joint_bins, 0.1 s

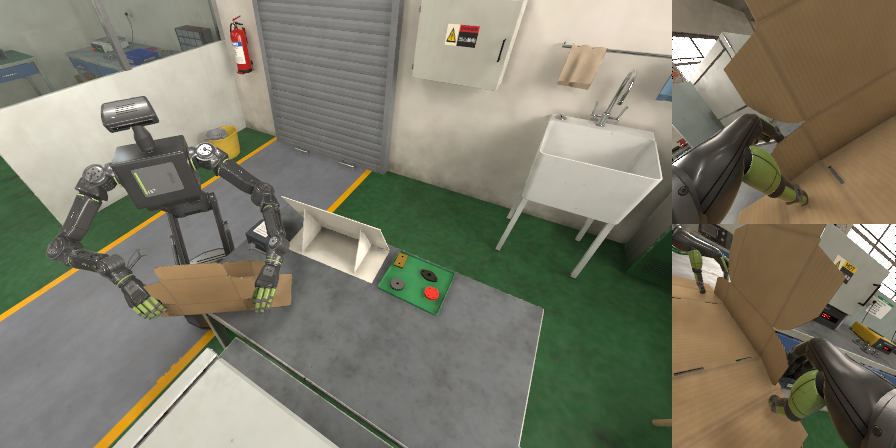R joints 54 35 -59 95 42 -46 38, 591 -65 838, 21 32 -92, 89 34 32, 42, tips 15 19 124, 21 75 126, 4 75 126, -12 76 121, -28 78 109. L joints 62 39 -58 47 125 -33 -55, 712 280 845, 38 -40 -84, -79 34 -52, 72, tips 16 7 124, 22 -60 125, 4 -101 125, -13 -101 122, -28 -100 104. Torso joints 337. Base. Camera 1412 352 1825, -69 23 -69, 35 94 -3

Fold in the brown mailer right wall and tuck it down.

123 122 130 139 107 113 147 111 128 128 128 128 128 128 128 128 128 128 128 128 128 128 128 128 128 128 128 128 128 128 198 128 128 128 128 128 128 128 128 128 128 128 128 128 128 128 128 128 128 128
